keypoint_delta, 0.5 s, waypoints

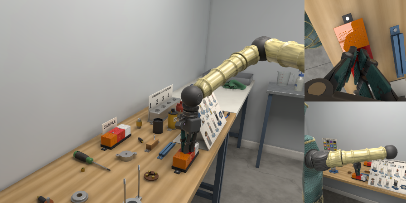R 165 500 922, 0 100 0, -46 0 89, 8. Camera 1435, 1 31 95, 100 -3 0

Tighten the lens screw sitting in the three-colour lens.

R498500487476501504525501495
